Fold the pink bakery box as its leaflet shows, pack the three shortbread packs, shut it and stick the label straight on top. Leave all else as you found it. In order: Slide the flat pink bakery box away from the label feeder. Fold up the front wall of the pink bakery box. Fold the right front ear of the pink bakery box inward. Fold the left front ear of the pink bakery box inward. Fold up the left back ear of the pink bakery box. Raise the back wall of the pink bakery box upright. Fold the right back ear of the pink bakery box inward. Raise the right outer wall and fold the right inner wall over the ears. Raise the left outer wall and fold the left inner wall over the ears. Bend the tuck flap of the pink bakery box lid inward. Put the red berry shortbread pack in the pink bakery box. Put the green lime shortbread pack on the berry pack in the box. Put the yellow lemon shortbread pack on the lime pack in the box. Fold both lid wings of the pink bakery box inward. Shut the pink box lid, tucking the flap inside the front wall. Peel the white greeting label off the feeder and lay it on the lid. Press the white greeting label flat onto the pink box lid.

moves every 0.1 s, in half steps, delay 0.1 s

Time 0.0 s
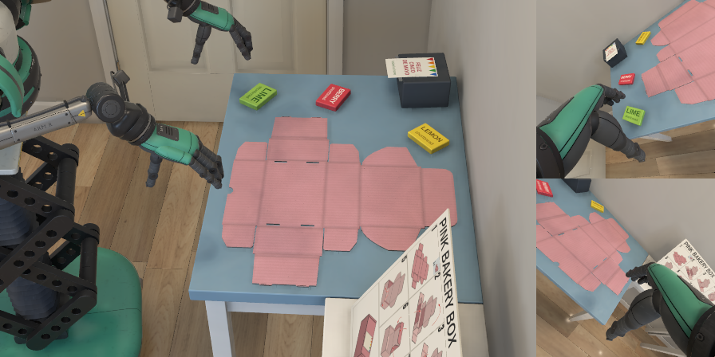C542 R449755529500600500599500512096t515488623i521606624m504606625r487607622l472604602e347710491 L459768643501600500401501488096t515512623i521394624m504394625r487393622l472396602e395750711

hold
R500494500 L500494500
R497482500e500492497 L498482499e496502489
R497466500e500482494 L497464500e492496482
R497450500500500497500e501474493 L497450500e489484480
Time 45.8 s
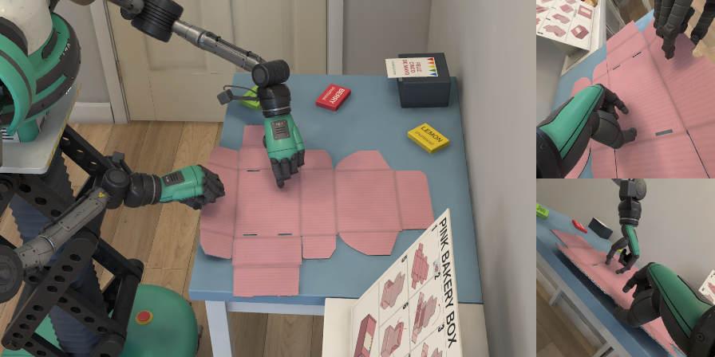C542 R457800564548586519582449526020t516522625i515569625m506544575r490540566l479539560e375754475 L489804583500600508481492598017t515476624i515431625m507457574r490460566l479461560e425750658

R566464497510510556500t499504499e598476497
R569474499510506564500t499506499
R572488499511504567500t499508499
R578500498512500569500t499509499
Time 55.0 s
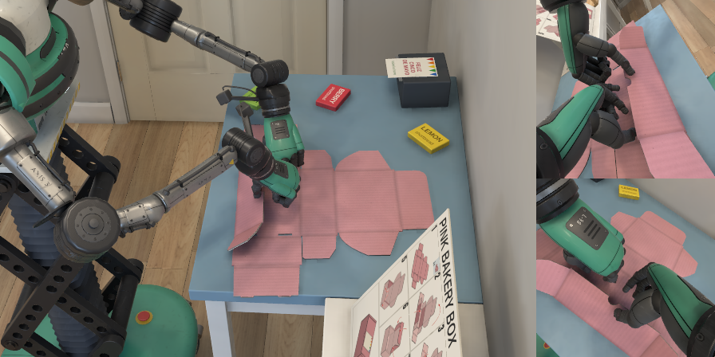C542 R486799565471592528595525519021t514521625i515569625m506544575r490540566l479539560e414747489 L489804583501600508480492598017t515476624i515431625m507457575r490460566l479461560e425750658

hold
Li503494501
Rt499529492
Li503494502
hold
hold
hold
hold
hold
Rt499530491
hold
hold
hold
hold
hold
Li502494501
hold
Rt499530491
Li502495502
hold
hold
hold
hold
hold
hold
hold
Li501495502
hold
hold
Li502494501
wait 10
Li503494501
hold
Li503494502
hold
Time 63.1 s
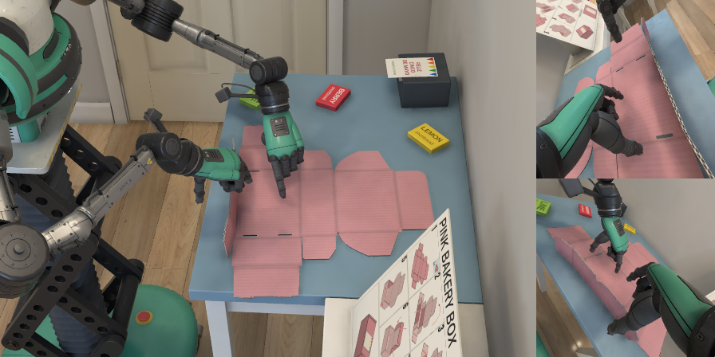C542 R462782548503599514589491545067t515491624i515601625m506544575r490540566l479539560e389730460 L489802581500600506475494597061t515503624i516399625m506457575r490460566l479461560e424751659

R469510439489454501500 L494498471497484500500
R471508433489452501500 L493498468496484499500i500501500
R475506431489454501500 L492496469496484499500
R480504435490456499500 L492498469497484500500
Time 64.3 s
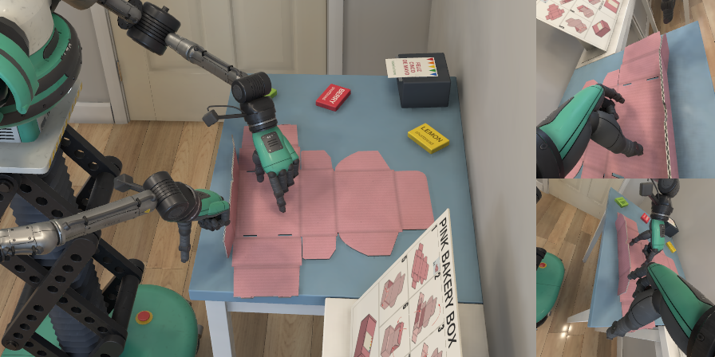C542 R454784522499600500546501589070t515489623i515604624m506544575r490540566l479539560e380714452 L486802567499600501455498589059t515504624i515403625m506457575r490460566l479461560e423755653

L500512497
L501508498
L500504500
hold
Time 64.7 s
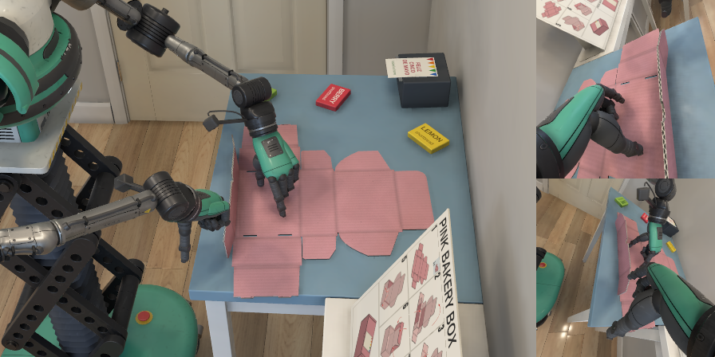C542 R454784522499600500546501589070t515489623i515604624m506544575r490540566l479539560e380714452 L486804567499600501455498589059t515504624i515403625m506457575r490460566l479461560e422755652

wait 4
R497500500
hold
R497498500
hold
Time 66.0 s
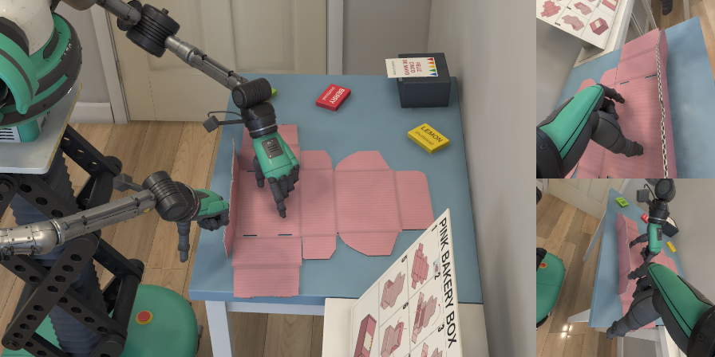C542 R454784522499600500546501589070t515489623i515604624m506544575r490540566l479539560e379714452 L486805566499600501455499589059t515504624i515403625m506457575r490460566l479461560e422755652

L500514497500500497500
L500522497
L498530499
L499534502i500497500
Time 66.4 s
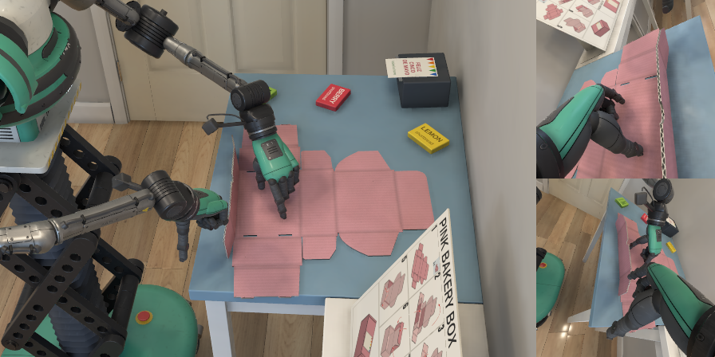C542 R453784522499600500546501589070t515489623i515604624m506544575r490540566l479539560e380714452 L486805565501600499455501589059t514505624i515405626m506457575r490460566l479461560e422756651

R504502498500500500500 L497534503503500503500
Li500495499
Lt502497501i501494499
Lt502496501
R504508498 L499536504i501493498
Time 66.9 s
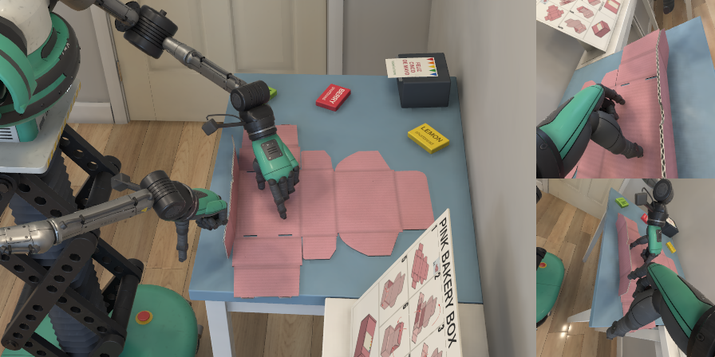C542 R453784522499600499546501589070t515489623i515604624m506544575r490540566l479539560e379714452 L486805565501600499455502589060t514506624i515404626m506457575r490460566l479461560e422756651

R504542498 L498536506i500498499
R504578498500498500500 L498538506t501490502i500506501m500500499r500500499l500500499
R504590498 Lt501485502i500513502m500500497r500500497l500500497
R510576495 Lt501487502i500511502l501500497
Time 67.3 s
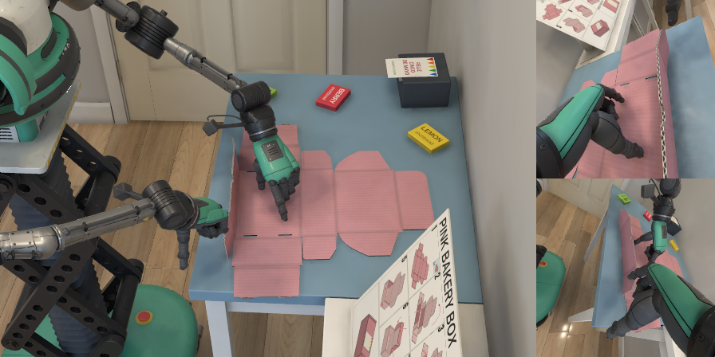C542 R453794522499600499545501589070t515489623i515604624m506544575r490540566l479539560e381719454 L486805565501600499455501589063t514507624i515402625m506457574r490460565l479461559e422756651

R527546487501504498500 Lt501487502i500509502m500500497r500500497
R548518481504510498500 Lt501488502m500500497r500500497l501499497
R557502489504518498500 Lm500500497
R556498506504528498500e522508508 Lt501483502i501513501m500500497r500500497
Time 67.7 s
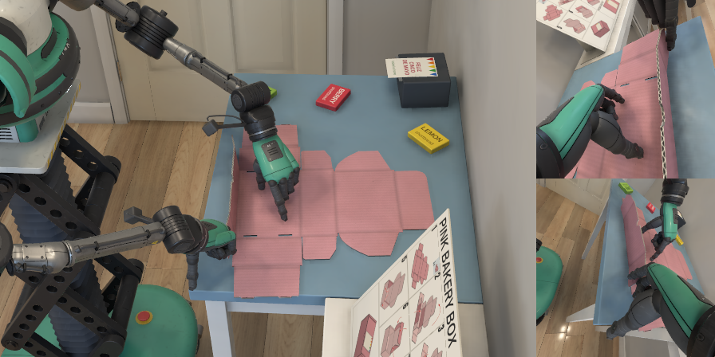C542 R458802520500600501549499587070t515489623i515604624m506544575r490540566l479539560e384724456 L486805565501600499455501590063t514507624i514403626m507456570r490460561l479460555e422756651

R549496529503540497500 Lt501480502i501516501m500500497r500499497l500500498
R540490545503548497500 Lt501479502i501517502m500500497l500500498
R523484559499556502500i499502499e507540517 Lt501481502i501515502m500500497r500499498l500500498
R513480559496558505500i499503499e504550522 L498540509t501485502i501511502m500500497r500499498l500499498
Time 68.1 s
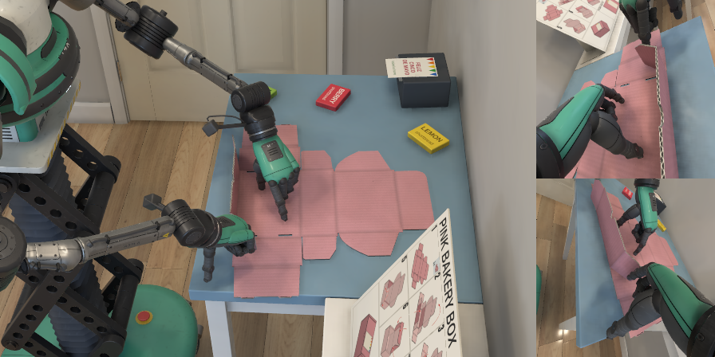C542 R466801526502600503571497570069t515489623i515602625m506544575r490540566l479539560e387727458 L486805565501600499455501589061t514506624i514403625m507456566r490459558l479460553e422756651

R509484539497542503500 Lt501489501i501508501m500499498
Ri500504499 Lt501491501i501506501r499499499
Lt501493501i501505501m500499501r499499501l500500501
Lt501494502i501504501m500500502r500500502l500500502
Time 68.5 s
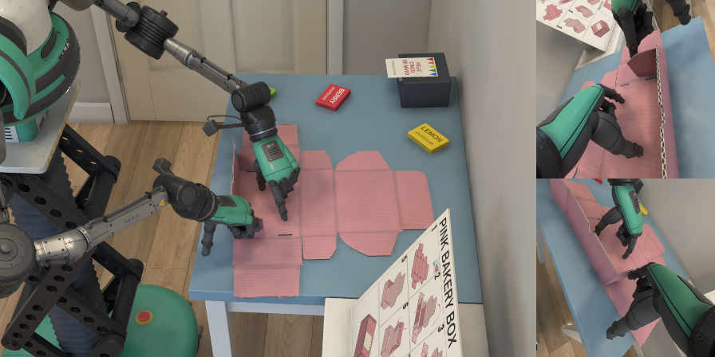C542 R467798533500600501586499552070t515489623i514604624m506544575r490540566l479539560e388732460 L487805565501600499455501589061t514505624i515403625m507456564r490458557l478459551e422756651

Li500503500m500501503r500500503l501501503
Ri501501500 Lt500495501i500502500m500501504r500501503l501501503
R504502501 Lt500494501i500503501r500501503
R507504501 Lt501495501m500500502
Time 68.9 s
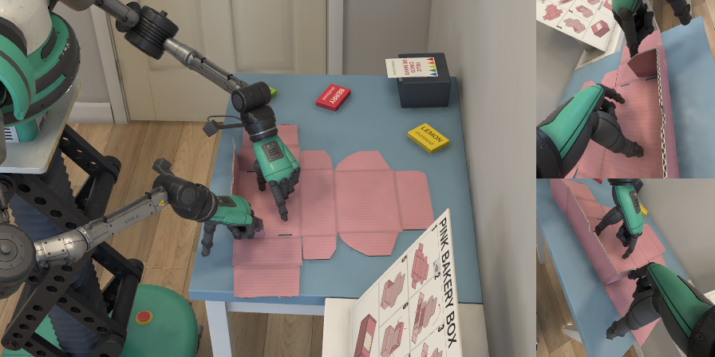C542 R467798532500600501585499552070t515489623i515604624m506544575r490540566l479539560e388732460 L487805565501600499455501589061t514506624i515404625m507456568r490459560l479460555e422756651

Ri501501500 Li501502501m500500502l500500501
R508504499 Lt501494501i501503500r500500501
Lt501490501i501508501m499500500r500500499
Lt501486502i501511502m500500497r500499498l500499498
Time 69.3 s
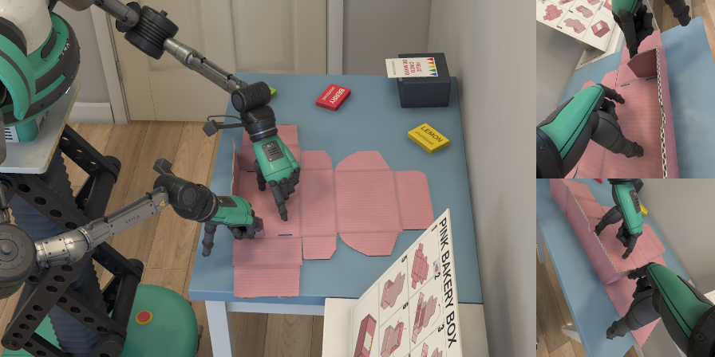C542 R467798532500600501585499552070t515489623i515605624m506544575r490540566l479539560e388732461 L487805565501600499455501589061t514506624i515404625m506456570r490459562l478460556e422756651

Ri501500500 Lt501489502i501508502r500500497l501499498
Rt500507501i500496501 Lt500492501i500505501m500500497r500499497l501499498
R506500502500502500500t500513501i500491501
R506498505499504502500t500514500i500489500 Lt501487502i501510501m500499499l500500499
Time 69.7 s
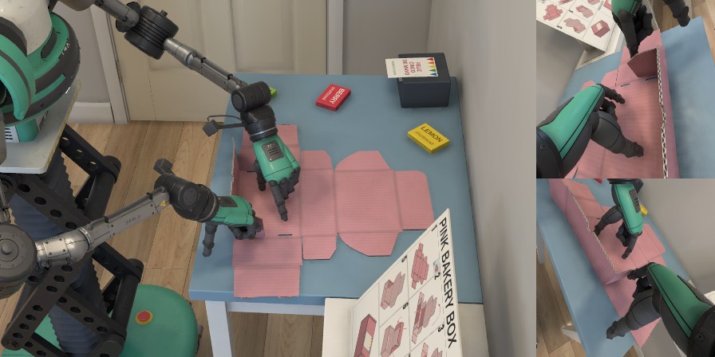C542 R468798532500600501585499552064t515493624i515600626m506544575r490540566l479539560e388732461 L487805565501600499455501589060t514505624i515404626m506456566r490458559l479459554e422756651

R506498508499506502500t500511500 Lt501487502i501510501m500499498r500499499l500500499
R508498509499506502500t500511500i500491500 Lt501490502i501507501r500499498l500500498
R508498509499506502500t500513500i500489500 Lt501492501i501505501r500500499l500500499
R508498509500506503500t500506500i500488500 Lt501493501i500504501m500500501r500501501l500500501
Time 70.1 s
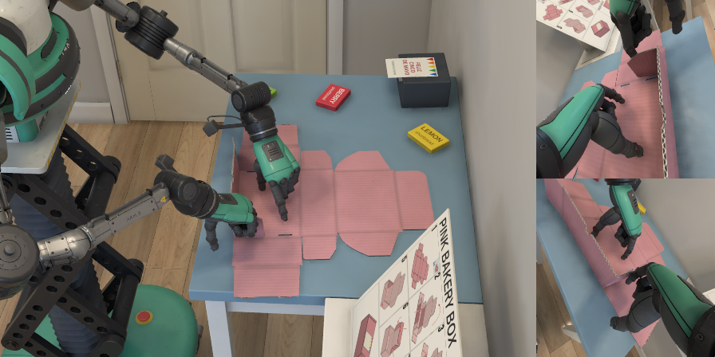C542 R468797534500600501588500548041t515509625i515587626m506544575r490540566l479539560e389734462 L487805565501600499455501589061t514506624i515404625m506455564r490457557l478459552e422756651

R506498508500506503500t500503500i500496500 Lt501495501i500503501m500501503r500501503l500501502
R506498508499506502500t500502500i500496500 Li500502500m500501504r500501503l501501503
R506498508499506502500 Lm500501504r500501503l501501503
R506500508499506502500t500499500i500498500 Lt501496501m500500503r500501503
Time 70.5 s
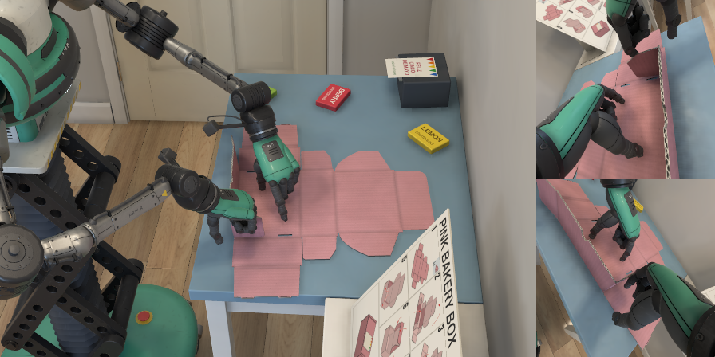C542 R468797536499600500590501544031t515515625i515577626m506544575r490540566l479539560e390735463 L487805565501600499455501589061t514506624i515404625m506456568r490459560l479460554e422756651

R506500508499506502500t501507499i501492499m500500499r500500499l500500499 Li500501501m500500503l500500502
R509498508500506503500t500502500i500501500m499500500r501500500 Lr500500502
R511498509500506503500t500501500i500502500m499500500r501500500 Lm500500502l500500502
R512498508499506502500i500505500r500500501
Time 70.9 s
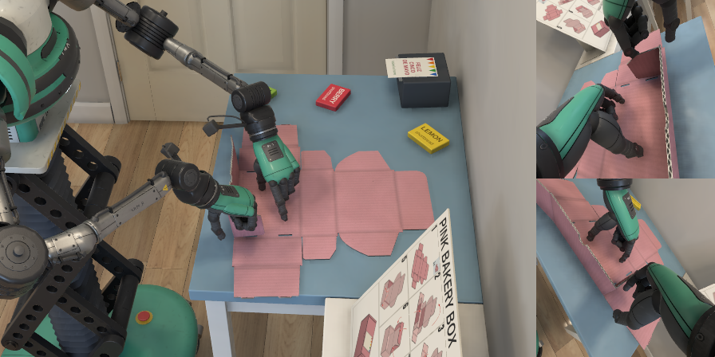C542 R469796537498600500591502540025t515519624i515573625m506544574r490540566l478539559e392737464 L487805565501600499455501589060t514505624i515404626m506457571r490459563l479460557e422756651

R513498509500506500500i500503500r499500500l500500501 Lt501491501i501506500m500500499l501500500
R515500507m501500500 Lt501487502i501511501m500500497r500500497l500500498
R512500505499504502500 Lt501486502l501500498
R510500504 Lt501489502i501508502m500500497l500500498
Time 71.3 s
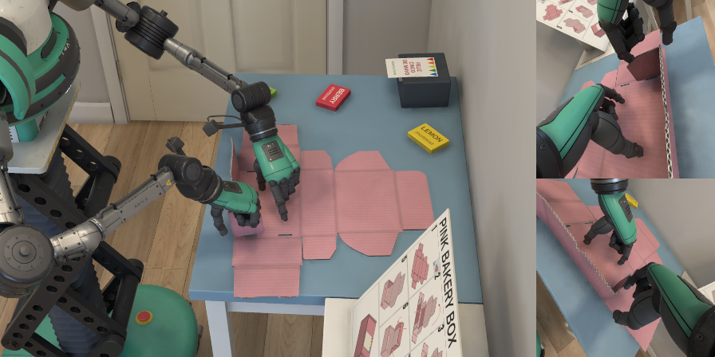C542 R470795539498600500593502537028t515517624i515577625m506544574r490540566l478539560e393738466 L487805565501600499455501589061t514506624i515404625m506456570r490459562l479460556e422756651

Lt501491501i501506501m500500497r500500497l500499498
Lt500493501i500504501r499499498
hold
Lt500494501r500499500
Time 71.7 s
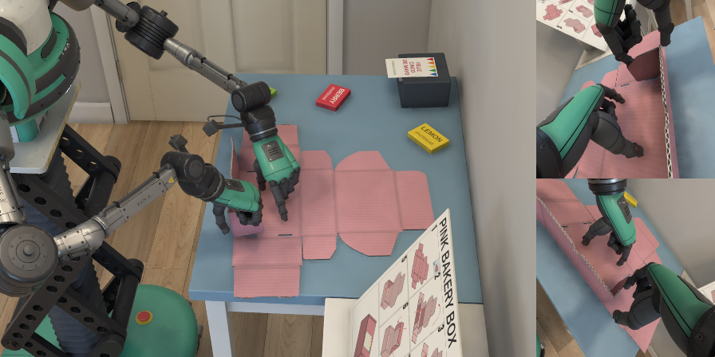C542 R471795539497600500593503536028t515517624i515577625m507544574r490540566l478539560e394739466 L487805565501600499455501589061t514506624i515404626m506456566r490459559l478459554e422756651

R503502503502502501500t500502500i500499500 Lt501495501i501502500m500500502r500500501l501501501
R502502528499512504500t500505500i500495500 Lt501496501m500500503r500500502l501501502
R500498561498524509500t500505500 Li501501500m500500503r500501503
R499498568498526509500t500505500i500495500 Lm500500503l500500502
R498498551498520506500t500501500i500495500 Lt501496501r500500502
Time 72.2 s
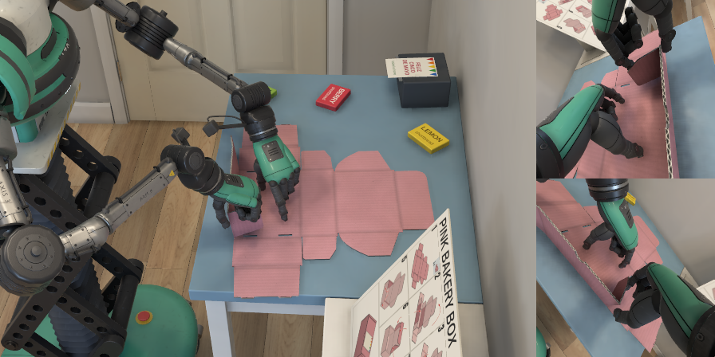C542 R470795546493600500596506526023t515521624i515573625m507544574r490540566l478539560e398744473 L487805565501600499455501589061t514506624i515404625m506457569r490459562l479460556e422756651

R499500526t500499500i500495500 Lm500500502r500500502l500500501
R499500510500504500500t500502499i500497499 Ll500500501
R499502502t501511498i502491498m500500498r500500498l501500498 Lt500497501m500500501
R499502502t501515497i502488497m500500497r500500497 Li500500501m500500501r500500501
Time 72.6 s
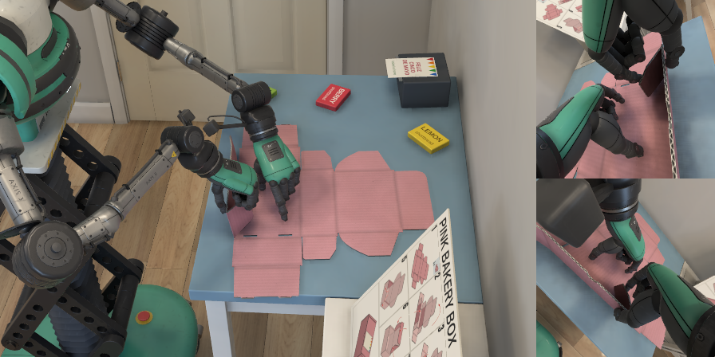C542 R469794551493600500598507519019t515522624i515569625m507544574r490540566l478539560e399747476 L487805565501600499455501589061t515506624i515403625m506457572r490459564l478460557e422756651

R502502501t501509499i501493499m500500497l501501497 Ll501501501
R502502501500500500500t500507499i500495499m500500497r500500497 Lt500496500i500501500
Rt501505499i500496499m500500497r500500497l501500498 Lt501493501i501505500
R503502500t501505499m500500497l500500498 Lt501487502i501511501m500500498r500500498l500499498
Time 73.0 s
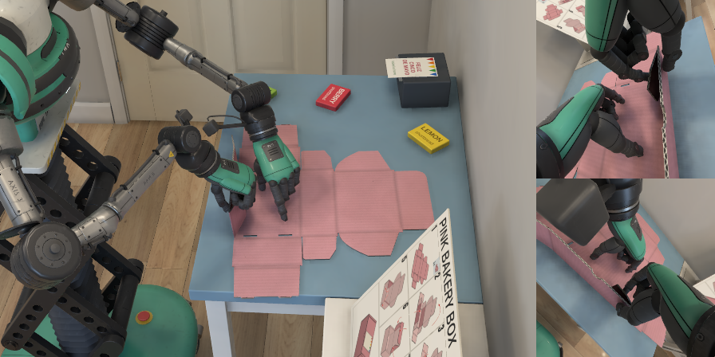C542 R468794552493600500598507519006t515532623i516561624m507544570r490540563l479540557e399747476 L487805565501600499455501589060t514505624i515403626m506457572r490460564l479461559e422756651

R503502500501500498500t501505499i500495499m500500497r500500497l500500498 Lt501483502i501514502m500500497r500500497l500500497
Rt501505499m500500497l500500498 Lt501487502i501510502m500500497l501500497
R504502501500500500500t501505499m500500497r500501497l500501498 Lt500490501i500507501m500500497r500500497l501499498
Rt501505499i501497500m500500497r500501497l500501498 Lt500492501i500506501m500500497r500500497l500499498
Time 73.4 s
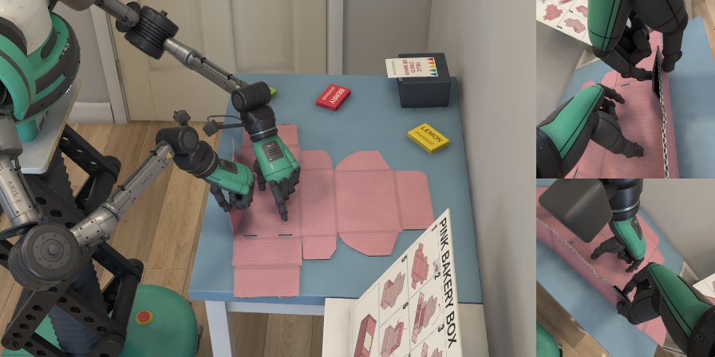C542 R468794551494600500598506519002t516534623i516558623m507544566r490540560l478540554e399747476 L487805565501600499455501589060t514505624i515404626m506457569r490460562l479461556e422756651

R513502500498500509500t501505499i500497500l500501498 Lt501492501m500500497r500499498
R521504500497500516500t501505499m500501498r500501498l500501498 Lt501493502i501504501m500499498
R528504498496500523500t501505499i500496499 Lt501494501i501503500m500500501
R527506499496500526500t501506499r500501499 Lt501495501i501502500m500500502r499500501l500500501
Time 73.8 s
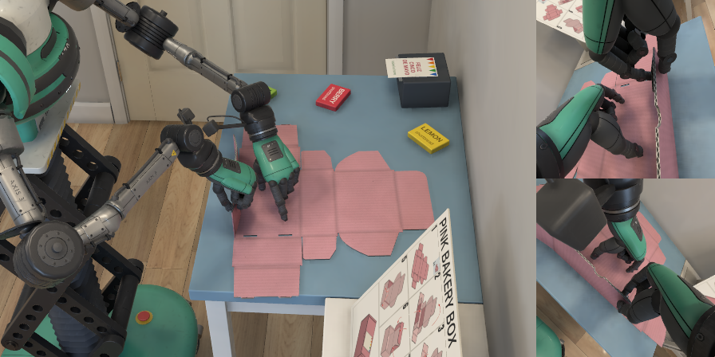C542 R469795552487599498597513519000t516536623i516556624m507544563r490541557l478542551e403747478 L487805565501600499455501589061t514506624i515404626m506456566r490459559l479460554e422756651

R521504500496500520500i501496499r500502499 Lm500500503r499500502l500500502
R513504500498500511500 Li500502501
R506502500499500502500t501507498i501495498e507494498 Lt500496501m500500502r500500502
R501502498501500496500t501510497i501493498 Li500501501m500500502r500500502l501501501
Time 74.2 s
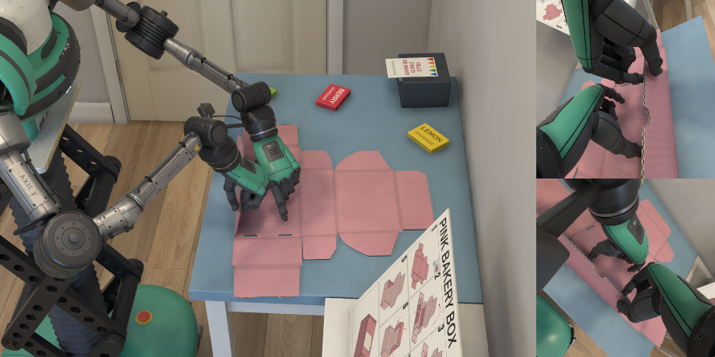C542 R471795552475597496595525519000t516535623i517556624m507545563r490543556l478542551e407746481 L487805565501600499455501589061t514506624i515403625m506456569r490459561l478460556e422756651

R493502499503500484500 Ll501501501
R484500500505500476500t500506499i500496499 Lt501496501i501502500m500500502l501500501
R477500499505500473500t501507498i501493498 Lt501493501i501505500m500500501
R477500499505500476500t501509497i501490496 Lt501489502i501508501m500500497r500500498l500499498
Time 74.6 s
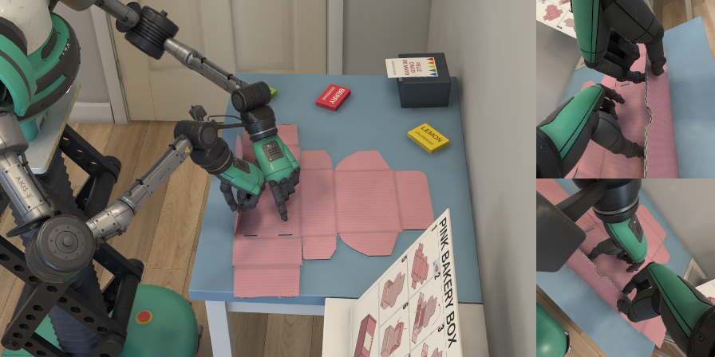C542 R469794551488599499597512519000t516537623i516556624m507545563r490543556l478542551e401746476 L487805565501600499455501589061t514506624i515404625m506456571r490459563l479460557e422756651

R486502501504500483500t501512496i502488495 Lt501491501i501506501r500500497
Rt501511496i502489496 Lt501493501i500505501l500500498
Rt500506498i501494498 Lt501494501i500503501m500500498
Lt501495501m501500500
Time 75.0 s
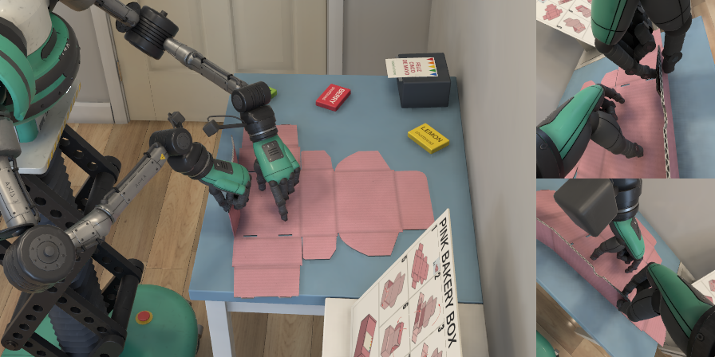C542 R467794551498600501598502519000t516537623i516556624m507545563r490543556l478542551e397746474 L487805565501600499455501589061t514506624i515403625m506456568r490459560l478460555e422756651

Li500502501m500500501r500500501l501500501
Rt500504499i500497499 Lt500496501i500501500m500500503r500500502l501500502
R507502501t500501500i500499500 Lr500500503
R508502499499500502500t500499500i500501500 Lt501497501m500500502l500501502
R511502499499500504500t500499500i500501500 Lm500500502
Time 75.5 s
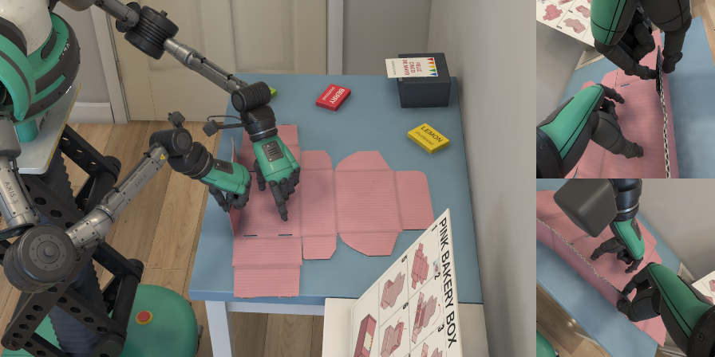C542 R467794551498600501598502519000t516535624i516557624m507545563r490543556l478542551e397746474 L487805565501600499455501589061t514506624i514403625m506456571r490459563l479460557e422756651

R511504499t500498500i500502500 Lr500500501
R514504499t500498500i499503500 Ll500500501
R515502497500500503500t500492500i499509500m500499503r500498502l500499502 Li501500501m500500501r500500501
R515502497t499485499i499517500m500497504r500499504l501498503
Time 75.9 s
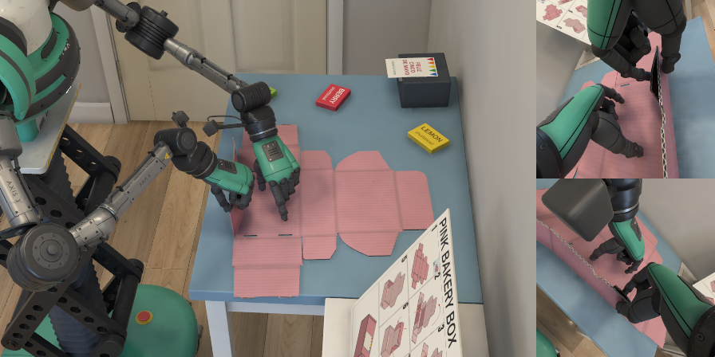C542 R469794551496600501598504519008t516531624i515561625m507544564r490543556l478542551e399746475 L487805565501600499455501589061t514506624i515403625m506456572r490459564l478461558e422756651

R515500497t499482499i500520500m499499507r500498507l501498506
R517496496499500502500t499489500i500517500m499500506l501499503 Lt500494501i500503500
R522484487499498502500t500497501i500504501m500501506r500500504 Lt500489502i500508501m500500498r500500499l501500499
R528462471500496500500i500497501r500500502l500500502 Lt501484502i501514501m500500497r500500497l501499497
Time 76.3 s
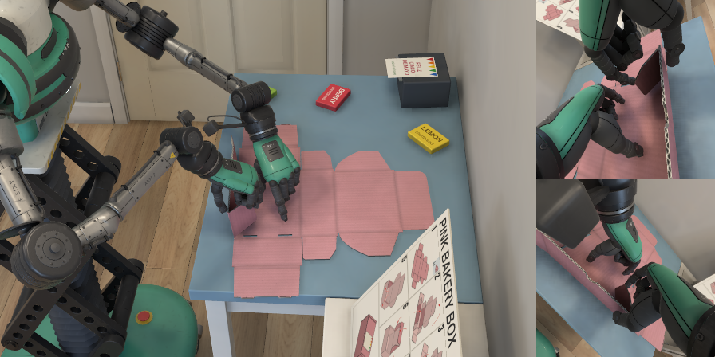C542 R471793550495600500598505520033t515515624i515582625m506543571r490541563l479540556e400746475 L487805565501600499455501589061t514505624i515404626m506456572r490459564l478461558e422756651

R534448458501482498500m500500503r500500502 Lt501485502i501513502m500500497
R536452449504454495500t500508499i501496499r500499502l500499503 Lt501486502i501512502m500500497r500500497
R537466448505432491500t500515498i501488498m500500498r500500499l501500500 Lt501487501i501510501m500500497r500500497l500500498
R533476449506424490500t499500500i500499500m500501500r500500501l501500501 Lt501486501i501511501m500500497l500500498
